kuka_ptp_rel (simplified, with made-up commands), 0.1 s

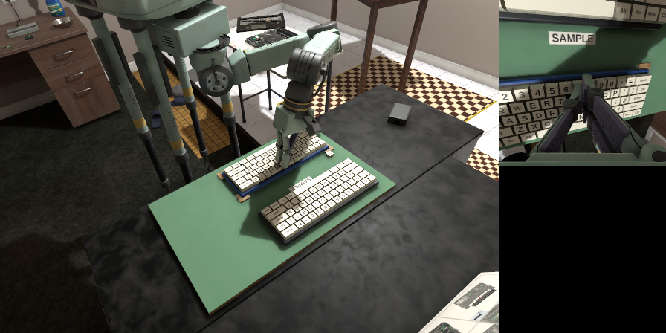R joints -54 97 70 123 64 89 -57, 580 -122 55, -8 -27 -96, -28 -92 28, 0. Torso joints 590. Base. Camera 950 -620 635, -51 51 -69, 77 63 -10

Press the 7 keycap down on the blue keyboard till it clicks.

PTP_REL {A1 0.51, A2 2.38, A3 0.07, A4 -0.81, A5 0.16, A6 1.50, A7 -0.90}
GRIP(28.0)
